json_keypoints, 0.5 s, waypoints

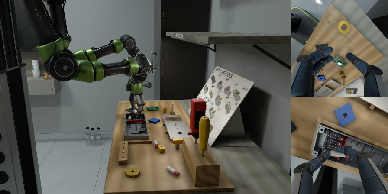R 458 69 84, 4 -1 -100, 45 -89 3, 27, tips 0 -28 145, 12 0 144, -12 32 147. L 473 358 166, -1 0 -100, 82 57 -1, 31, tips 0 25 146, 12 -23 147, -12 -23 147. Base. Camera 438 -1057 465, 5 96 -27, 100 -6 0
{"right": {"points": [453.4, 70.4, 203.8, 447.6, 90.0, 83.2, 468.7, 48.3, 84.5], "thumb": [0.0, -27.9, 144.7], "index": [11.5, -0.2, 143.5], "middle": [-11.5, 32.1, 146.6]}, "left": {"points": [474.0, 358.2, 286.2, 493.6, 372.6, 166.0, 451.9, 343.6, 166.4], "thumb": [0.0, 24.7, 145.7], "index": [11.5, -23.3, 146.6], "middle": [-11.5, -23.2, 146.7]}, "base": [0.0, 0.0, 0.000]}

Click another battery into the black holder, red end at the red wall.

{"right": {"points": [448.5, 92.2, 178.2, 445.2, 104.0, 57.7, 451.6, 72.3, 58.7], "thumb": [0.0, -20.3, 142.8], "index": [11.5, -0.2, 143.6], "middle": [-11.5, 19.3, 143.7]}, "left": {"points": [473.8, 358.0, 286.4, 493.5, 372.4, 166.1, 451.6, 343.3, 166.6], "thumb": [0.0, 25.0, 145.8], "index": [11.5, -23.6, 146.9], "middle": [-11.5, -23.1, 147.0]}, "base": [0.1, 0.0, 0.000]}
